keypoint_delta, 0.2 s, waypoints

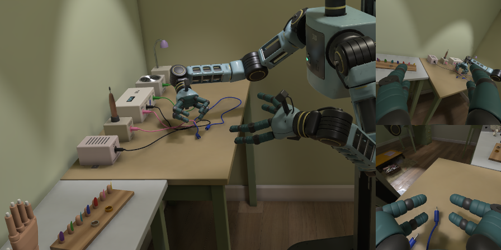R -45 652 1643, 23 52 -82, -96 1 -27, 35, tips 19 -25 110, 19 26 110, -19 26 110, -19 -26 110. L 107 457 1125, -75 7 66, 61 -32 72, 112, tips 19 66 131, 19 -66 131, -19 -66 131, -19 66 131. Base. Camera 1528, -4 38 93, 99 11 0

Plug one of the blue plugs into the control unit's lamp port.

R511523501477501492490501504t500504499i500496499m500496499r500504499 L500500500500500500500500500 B500500500
